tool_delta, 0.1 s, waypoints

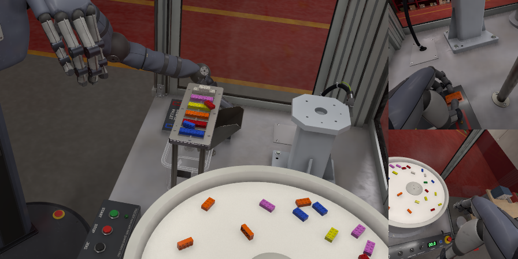R -153 339 587, 0 100 0, 68 0 -73, 96, tips 15 -12 123, 21 106 124, 4 106 125, -13 107 122, -28 104 102. L 158 986 1222, -5 88 -48, -99 3 16, 6, tips 19 -32 106, 19 -60 108, 7 -45 63, -10 -43 56, -22 -42 51. Base. Camera 1721, 4 62 78, 100 -6 0

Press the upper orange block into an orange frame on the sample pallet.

R501500500 L501500500500500500505t500504501i500496500m500500501r500500501l500501501 B500500500
